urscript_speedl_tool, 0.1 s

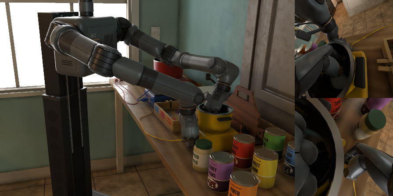R 184 535 1111, 2 79 61, 9 61 -79, 14, tips 13 31 123, 25 61 125, 6 62 125, -14 43 56. L 270 474 1157, 7 99 15, 62 -17 77, 0, tips 12 -43 122, 23 -43 122, 6 -45 64, -14 -43 57. Base. Camera 574, 0 31 95, 100 -1 0

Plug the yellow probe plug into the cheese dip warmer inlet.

speedl(in_tool([-0.033, 0.009, -0.012, 0.02, -0.07, -0.15]), a=5) # right
rq_move(255) # right
set_thumb([0.000, 0.000, 0.000]) # right
set_index([0.000, 0.000, 0.000]) # right
set_middle([0.000, 0.000, 0.000]) # right
set_ring([0.000, 0.000, 0.000]) # right
speedl(in_tool([0.000, 0.000, 0.000, 0.00, 0.00, 0.00]), a=5) # left
rq_move(255) # left
set_thumb([0.000, 0.000, 0.000]) # left
set_index([0.000, 0.000, 0.000]) # left
set_middle([0.000, 0.000, 0.000]) # left
set_ring([0.000, 0.000, 0.000]) # left
set_base([0.000, 0.000, 0.01])
